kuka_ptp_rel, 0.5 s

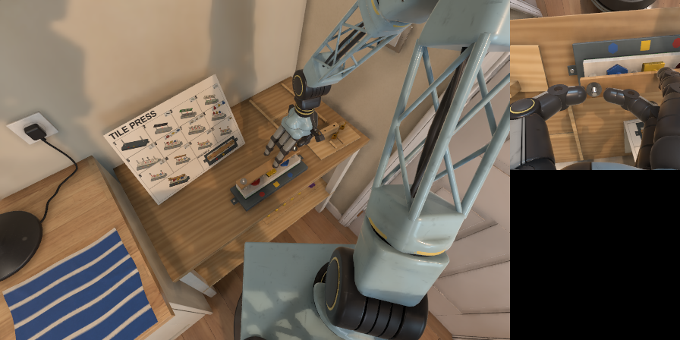R joints 11 29 22 126 -15 31 -100, 558 73 910, -5 4 -100, -51 86 6, 23, tips 0 -24 158, 30 99 175, 0 22 161, -30 97 176. Torso joints 510. Base. Head 1 59. Camera 8 205 1646, 52 1 -85, 2 -100 0

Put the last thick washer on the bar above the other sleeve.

PTP_REL {A1 0.71, A2 -1.09, A3 0.68, A4 -0.04, A5 0.61, A6 1.12, A7 -0.58}
GRIP(26.8)
SET_thumb({thumb_x 0.0, thumb_y -2.0, thumb_z -0.1})
SET_index({index_x 0.0, index_y 15.7, index_z -9.2})
SET_middle({middle_x 0.0, middle_y 1.9, middle_z 0.1})
SET_ring({ring_x 0.0, ring_y 15.5, ring_z -10.3})
